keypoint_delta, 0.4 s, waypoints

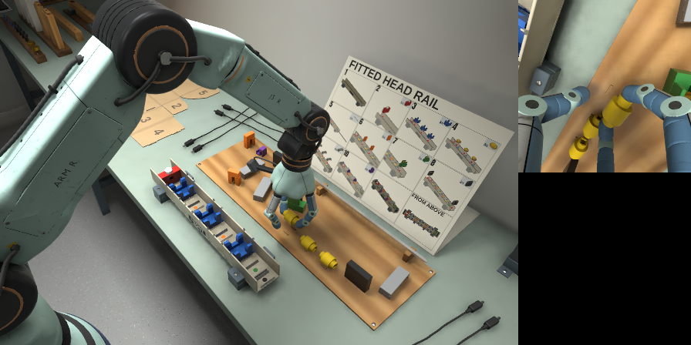R 46 700 616, -11 99 -9, 77 14 62, 41, tips 0 -26 146, 25 16 148, -25 16 148. Base. Camera 752, -1 67 74, 100 2 0

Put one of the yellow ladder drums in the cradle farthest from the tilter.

R500497500511503509487499490t500500500i496499499m504498499 B500500500
